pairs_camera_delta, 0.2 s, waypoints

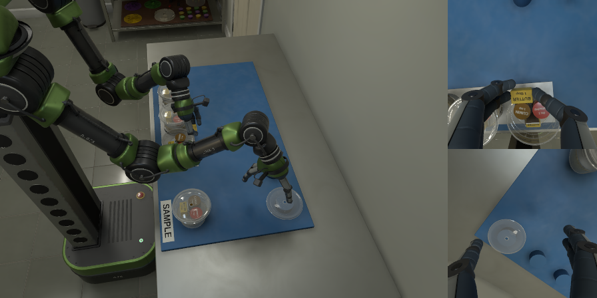R 134 118 983, -2 62 78, -83 -44 33, 126, tips 0 -75 145, 12 74 147, -12 74 146. L -101 -78 1148, 24 53 81, -1 84 -55, 28, tips 0 23 145, 12 -19 145, -12 -24 146. Base. Camera 985, 2 -62 -78

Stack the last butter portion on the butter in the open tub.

R: position x=+0 y=+0 z=+0 thumb thumb_x=+0 thumb_y=+0 thumb_z=+0 index index_x=+0 index_y=+0 index_z=+0 middle middle_x=+0 middle_y=+0 middle_z=+0 | L: position x=-67 y=+14 z=-19 rotation rx=+0.2 ry=-0.4 rz=+0.4 grip=-15 thumb thumb_x=+0 thumb_y=-3 thumb_z=-1 index index_x=+0 index_y=+0 index_z=+0 middle middle_x=+0 middle_y=+5 middle_z=-1 | base forward=+0 left=+0 turn_left=+0.0
